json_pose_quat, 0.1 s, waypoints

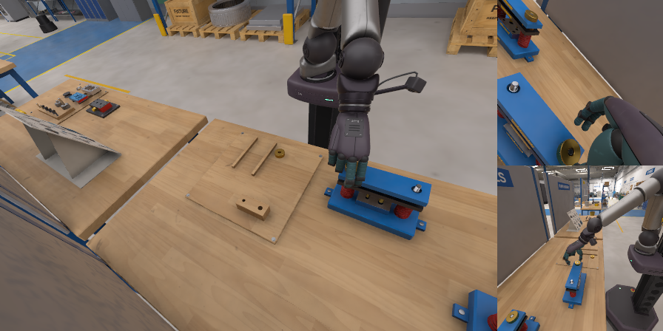R 528 281 135, 0 -1 -100, 95 32 0, 50, tips 3 13 123, 24 77 125, 6 77 125, -10 40 66, -21 39 60. Base. Camera 905 340 575, -48 -48 -73, -56 81 -17
{"arm": {"position": [0.528, 0.281, 0.135], "rotation": [0.002, 0.582, 0.813, -0.002], "gripper": 0.050, "thumb": [0.003, 0.013, 0.123], "index": [0.024, 0.077, 0.125], "middle": [0.006, 0.077, 0.125], "ring": [-0.010, 0.040, 0.066], "little": [-0.021, 0.039, 0.060]}, "base": [0.000, 0.000, 0.000]}

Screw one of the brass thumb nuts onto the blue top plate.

{"arm": {"position": [0.510, 0.280, 0.134], "rotation": [0.002, 0.562, 0.827, -0.001], "gripper": 0.054, "thumb": [0.015, 0.009, 0.124], "index": [0.024, 0.078, 0.125]}, "base": [0.000, 0.000, 0.001]}
